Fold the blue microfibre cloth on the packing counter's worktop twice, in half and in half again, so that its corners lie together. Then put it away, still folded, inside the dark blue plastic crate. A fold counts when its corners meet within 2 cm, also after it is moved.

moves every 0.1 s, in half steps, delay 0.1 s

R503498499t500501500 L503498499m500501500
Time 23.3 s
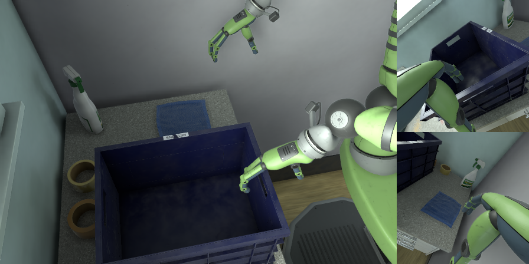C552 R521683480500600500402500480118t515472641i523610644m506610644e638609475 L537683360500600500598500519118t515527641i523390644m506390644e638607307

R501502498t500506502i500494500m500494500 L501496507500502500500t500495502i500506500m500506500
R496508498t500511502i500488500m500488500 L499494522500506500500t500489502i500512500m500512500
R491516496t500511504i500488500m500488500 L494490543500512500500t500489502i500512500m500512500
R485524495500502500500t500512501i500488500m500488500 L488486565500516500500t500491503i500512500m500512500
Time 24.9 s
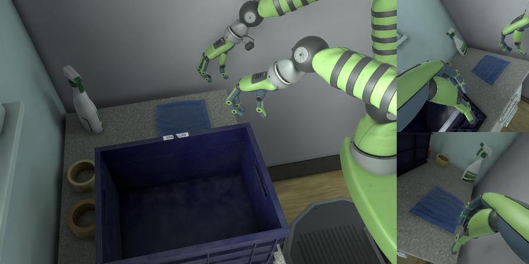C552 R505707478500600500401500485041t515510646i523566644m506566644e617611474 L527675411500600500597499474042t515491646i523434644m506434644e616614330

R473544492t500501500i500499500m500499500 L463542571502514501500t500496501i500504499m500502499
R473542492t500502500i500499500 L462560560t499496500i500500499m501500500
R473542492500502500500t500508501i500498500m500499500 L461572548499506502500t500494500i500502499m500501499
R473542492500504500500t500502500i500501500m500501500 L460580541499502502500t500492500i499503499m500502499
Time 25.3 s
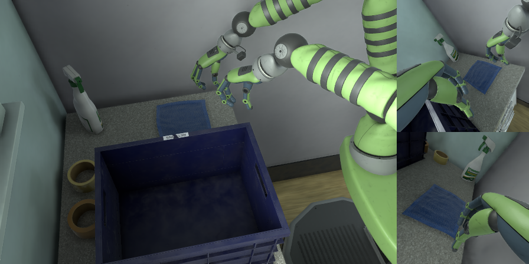C552 R500715477500600500401500487036t515514646i523564644m506565644e609614474 L520683424501600500594499467035t515485647i523436643m506435643e607621340

R473540492t499501500 L459582536t500501500i500498501m500499500
R475538493m500501500 L460582535t500501500i500497501
R479530493 L459582532m500498501
R487522494500502500500 L459582532
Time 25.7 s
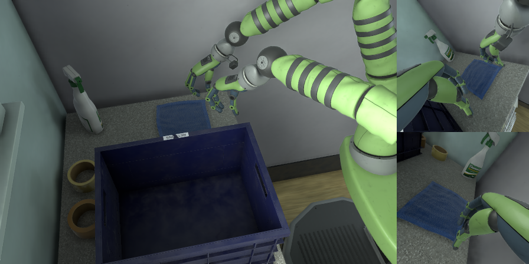C552 R495722476500600500401500488034t515517647i523565644m506566644e601616473 L512698431500600499594500466034t515483647i523435644m506435643e599628348

R493512497 L461582533
R498504499 L461582533
L461580533
L462578531
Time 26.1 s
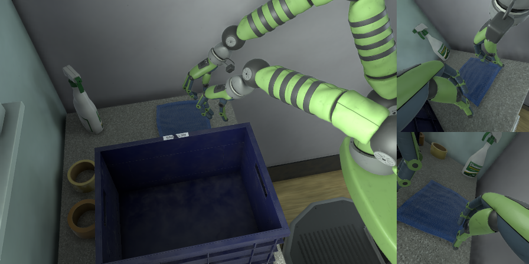C552 R493725476500600500401500489034t515517647i523565644m506566644e598618473 L505712437500600499594500466034t515484647i523435644m506434644e593638356

L468566527
L476550520e472552523
L486528511
L494512504
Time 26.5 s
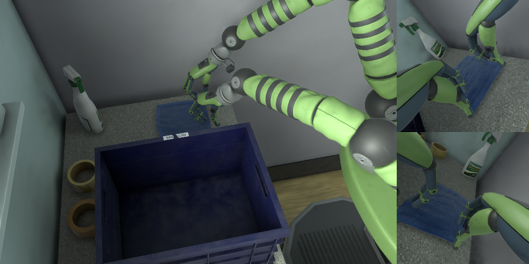C552 R493725476500600500401500489034t515517647i523565644m506566644e598618473 L499724442500600499594500466034t515484647i523435644m506434644e587648363

hold
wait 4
R503496497 L505496498
R504494495 L505494498
hold
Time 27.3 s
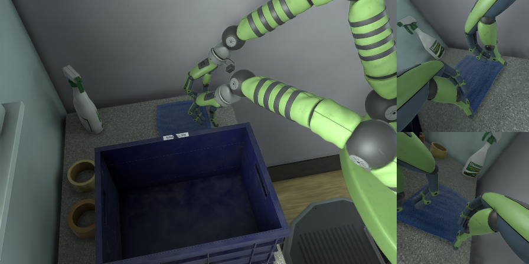C552 R493725476500600500401500489034t515517647i523565644m506566644e598618473 L499725443500600500594500466034t515484647i523435644m506434644e586650363

R503496497 L503496497
hold
hold
R507510494500496500500t500505500i500495500m500495500 L503512497t500496500i500505500m500505500
R513524491500492500500 L505526498
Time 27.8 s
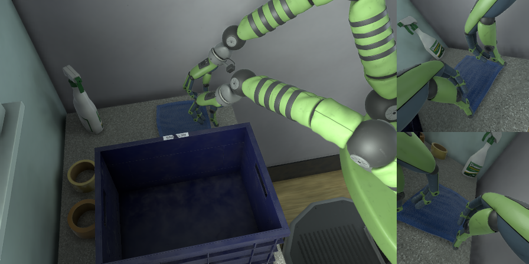C552 R493725475500600500401500489034t515517647i523565644m506566644e598618473 L499725443500600500594500466034t515484647i523435644m506434644e586650363

R515540491500490500500i500495500m500495500 L507542499t500496500i500505500m500505500
R510546492t500501500i500499500m500499500 L509546500t500496500i500503500m500504500
R506546496t500505500i500497499m500498499 L510544498500502500500t500498500m500501500
R504540495t500501500i500499500m500499500 L508538497t500494500i500504499m500502499
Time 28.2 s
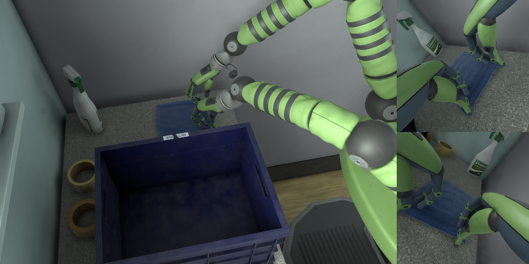C552 R495732474501600500401501484024t515521647i523560644m506561644e597619475 L500732443500600500594500466023t515479647i523441644m506441644e586651363

R503526499t500505500i499497499m500498499 L506526496t499500500i500501500m500501500
R503514499t501500500i500500501m500499501 Lt500496500i500503499m500502500
Rt500503500i500499500m501500500 L503504499t500501500i500499501m500500501
Rt500499500i501501501m500500501
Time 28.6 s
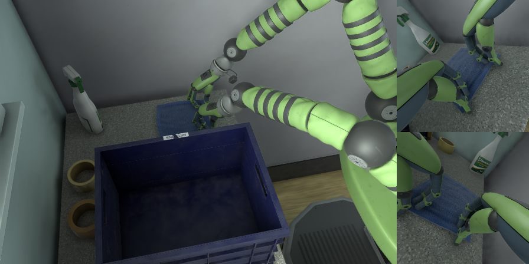C552 R495736474500600500401500484020t515524647i523558643m506559643e594621477 L500736442500600500594500466018t515476647i523443643m506442643e586652364

Li500498501m500499500
Rt500503500i500498501m500498501 Lt500498499i500502500m500503500
Rt500505500i500496501m500496501 L503500499t500496499i500505500m500505500
Ri500495500m500495500 Lt500495500
Rt500505500i500494500m500495500 Lt500495500i500505500m500505500
Rt500504500i500495500m500495500 Lt500495500i500505500m500505500
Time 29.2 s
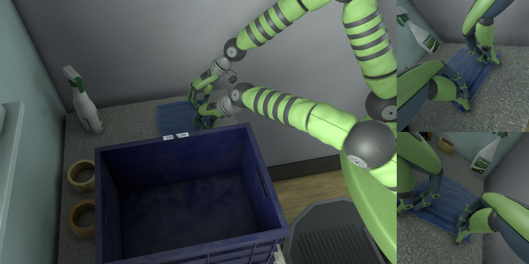C552 R495736474500600500401500484013t515527647i523554644m506555644e594621477 L500736442500600500594500466011t515472646i523447644m506446644e586652364

Rt500504499i500495500m500495500 Li500505500m500505500
Rt500504499i500495500m500495500 Lt500496499i500505500m500505500
Rt500505500i500495500m500495500 Lt500496499i500505500m500505500
Rt500505499i499500500m500495500 Lt500496499i500505500m500505500
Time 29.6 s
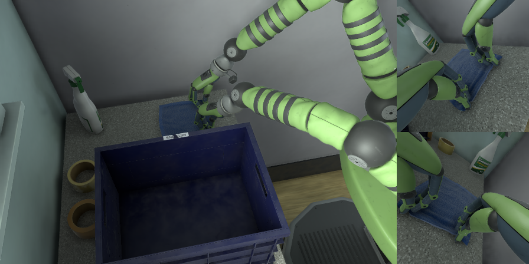C552 R495736474500600500401500484003t515530646i523548644m506549644e594621477 L500736443500600500594500466002t515468646i523452644m506451644e586652364

Rt501505499i500502500m500495500 Lt500495499i500506499m500506499
Rm500495500 Lt500499500i500502499m500502499
Rt501502500i500498499m500498499 Lt500494500i499504498m499504498
Rt501507500i499494498m499496498 Lt500489499i497506497m499505497
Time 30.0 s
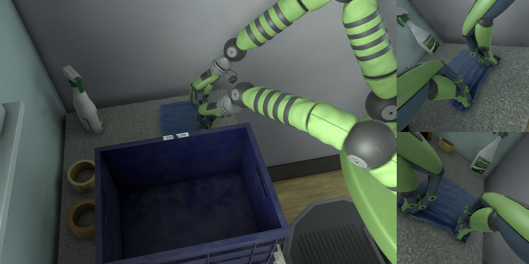C552 R495736474500600500401500484000t515533646i523548644m507546645e594621477 L500736443500600500594500466000t515467646i524455644m507453645e586652364

R504504500t501512499i498491497m499495497 Lt501485499i497508497m499506497
R504500500t501513499 L503498497i498507497m500506497
R508488501 L508486497t501486499
R514474502t501513499 L514470498
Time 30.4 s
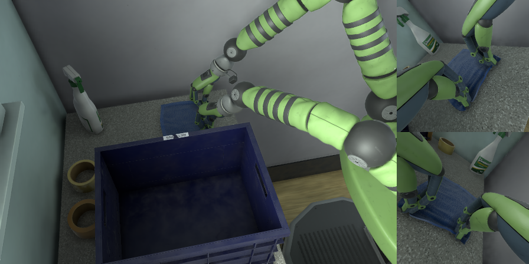C552 R495736474500600500401500484000t515534646i523545643m506545644e594621477 L500736443500600500594500466000t515465646i523457643m506453645e586652364

R526460505502498501500 L531456503500498500500
R541452506502496501500t501512499i499494498m500495498 L549450509500496500500
R560454512500494500500 L570456514500494500500
R574460516500492500500m500494497 L582462517500492500500
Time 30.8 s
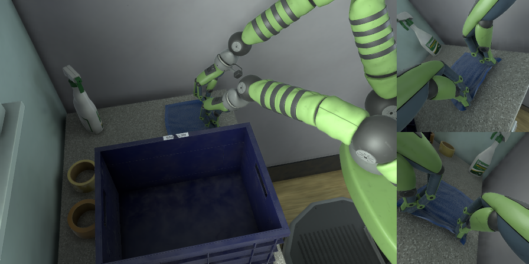C552 R500730475500600501401500483000t515536646i523544643m506545644e600618476 L506730444500600500594500467000t515465646i523458643m506453645e589647364

R584466518500492500500t501512499i498493497 L590468519500492500500
R586468519500492500500 L591468522500492500500
R586468519500492500500 L592470520500492500500
R582468517498492499500 L589470521500492500500
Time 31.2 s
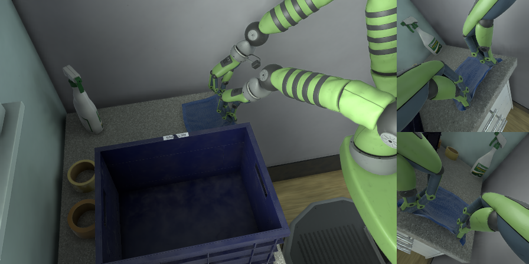C552 R514724478500600500402500478000t515536646i523543644m506545644e613614477 L521724447500600500596500472000t515465646i523458643m506453645e599637365

R570474514498492499500 L577474515500492500500
R554480511 L559480511
R532488506500496500500 L534488507
hold
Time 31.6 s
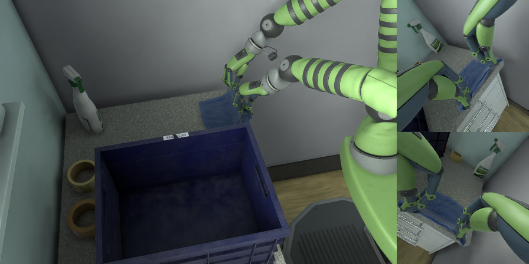C552 R525720481500600500403500474000t515536646i523543644m506545644e625610475 L534720450500600500597500475000t515465646i523457643m506453645e608630367

hold
hold
R485490495503500493500 L486490496e484508493
R464482492505502485500 L468482492
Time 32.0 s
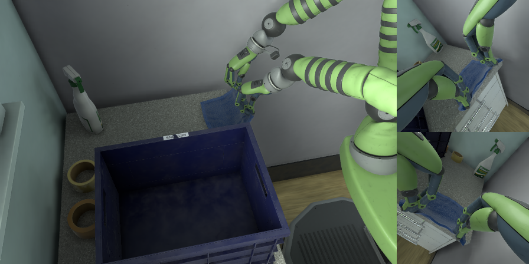C552 R526720481500600500404500474000t515536646i523543644m506545644e627610475 L534720450500600500597500475000t515465646i523457643m506453645e609630367

R436478486507502475500 L440478486500502500500
R418482483510504469500 L422482482
R409498478511502466500 L415498479
R410518477512502464500 L416516477
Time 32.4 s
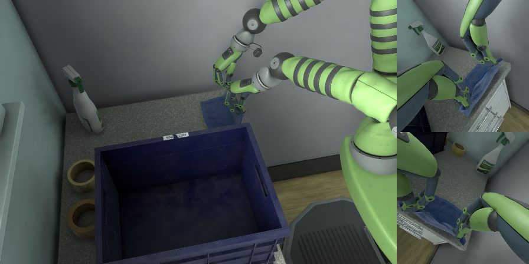C552 R515717479515599504404516475000t515536646i523543644m506545644e617612477 L524717448500600500597500475000t515465646i523458643m506453645e603633365

R420536477511502466500 L427534478
R433546478510502467500 L438544481
R445550482509500471500 L450548484
R455550484508500473500 L458548486
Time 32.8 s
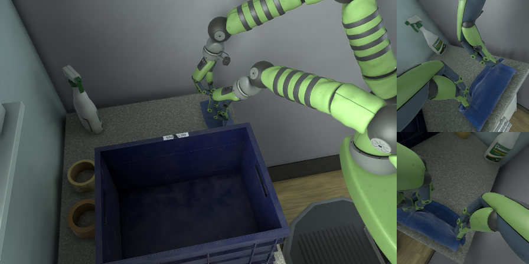C552 R502723476536593509410537478000t515536646i523543644m506545644e594621476 L511723445500600500597500474000t515465646i523458643m506453645e595641365

R464544488507500479500 L466542487
R472536489505500485500 L474534490
R484520493t502512499 L485522493
hold
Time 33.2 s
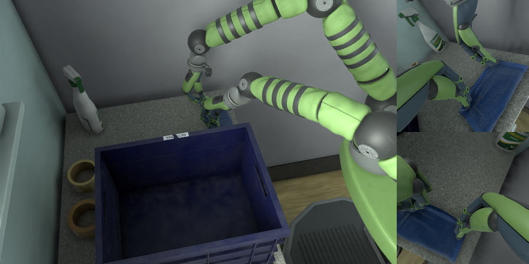C552 R496731474548587512416549479000t514537646i523544644m506544643e579630473 L504731443500600500597500475000t515465646i523457643m506453645e591647366

L501500498
hold
Rm500497498
hold
R504496500t501505499i499497498m500498499 L504494500
R519484502499500506500t500501499i500499499m499499499 L517484501
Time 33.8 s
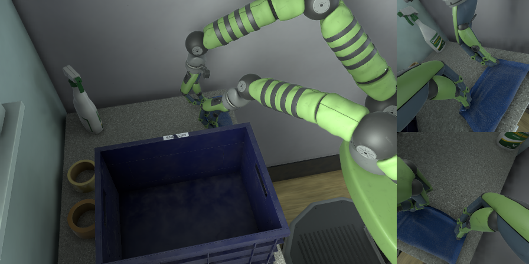C552 R496731474548587512416550479000t515537646i524544644m506544644e577632473 L504731443500600500597500475000t515465646i523457643m506453645e590648366

R534468507496500514500m499500499 L532468506
R558444513494500524500i500499500m499500500 L552448511
R571434517491500529500 L566436514
R570436516491500529500 L563438515
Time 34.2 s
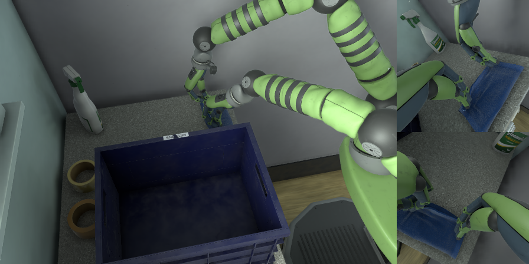C552 R500727475542590511413544478000t515537645i524545644m506545643e585626475 L508727444500600500597500475000t515465646i523457643m506453645e593644366

R554450511494500524500 L550452512
R521478503498500510500 L518480504
R489506495502500496500 L489506495
R466532489505500485500 L468530488
